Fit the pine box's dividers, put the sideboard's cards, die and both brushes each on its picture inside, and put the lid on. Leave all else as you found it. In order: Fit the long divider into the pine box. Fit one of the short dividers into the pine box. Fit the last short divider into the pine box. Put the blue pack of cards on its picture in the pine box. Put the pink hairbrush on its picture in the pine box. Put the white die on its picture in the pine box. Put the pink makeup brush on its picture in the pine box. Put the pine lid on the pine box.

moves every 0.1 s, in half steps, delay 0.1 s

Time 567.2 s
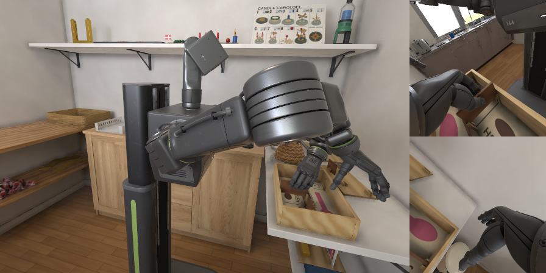C515 R596559365500600499597500475081t513490603i518589604m503590605r489590602l476588586e523503315 L578580409469594512553506584001t513466604i518451605m503455605r489459602l477457591e579536490

L499546499496502501500
L497544500
L497538500t499492497i500505498
Lt500497499i500502500m500501500r500501500
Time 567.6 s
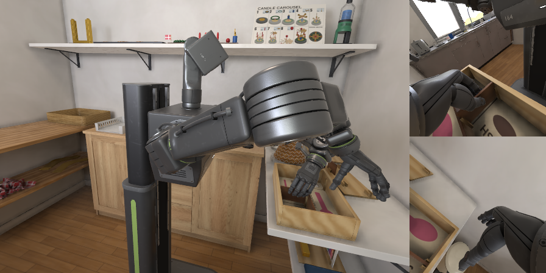C515 R596559365500600499597500475081t513490603i518589604m503590605r489590602l476588586e523503315 L578587408468594511554508584001t513466604i518451605m503455605r489459602l477457591e579539489

Lt500501500i500499500m500499500r500499500
Lt500501500i500498500m500498500r500498500l500498500
L499500501t500501500i500498500m500498500r500497500l500497500
Lt500502500i500497500m500497500r500497500l500497500
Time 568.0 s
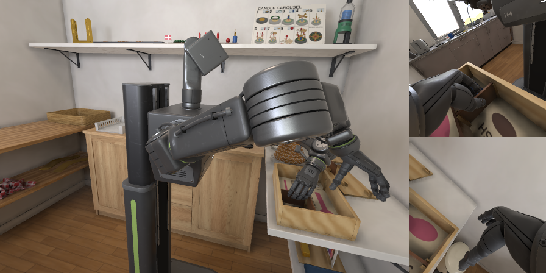C515 R596559365500600499597500475081t513490603i518589604m503590605r489590602l476588586e523503315 L579589408468594511554508584004t513468605i518449605m503453605r489457602l477456591e579541489

Lt500507500i500494500m500493500r500493500l500494500
Lt499508500m500493500r500492499l500491500
Li500498500r500492500
Lt500503500i500501500r500494500l500494500
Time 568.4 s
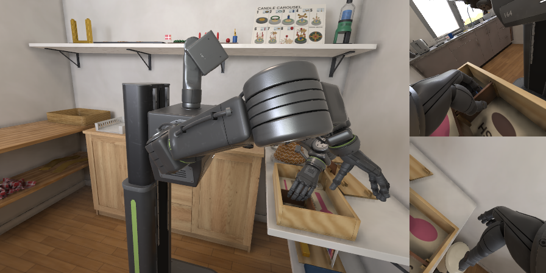C515 R596559365500600499597500475081t513490603i518589604m503590605r489590602l476588586e523503315 L579589409468594511554508584017t513475605i518444605m503446606r489450602l477448591e579541489

hold
hold
L497482500
L499462501
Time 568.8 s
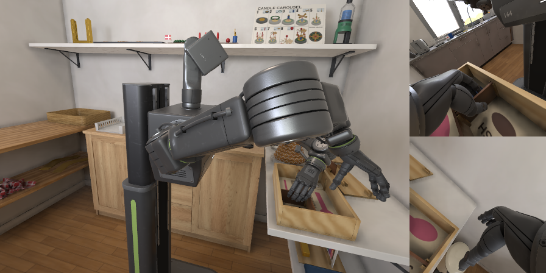C515 R596559365500600499597500475081t513490603i518589604m503590605r489590602l476588586e523503315 L579589409468594511554508584018t513476605i518445605m503445606r489445602l477444591e579541489

L501432504501498499500
L508416511503494497500t500502500i500498500m500498500r500498500l500498500e496458513
L531422532506480489500t500504500i500496500m500496500r500496500l500496500e487450535
L557442556510462482500e478450555
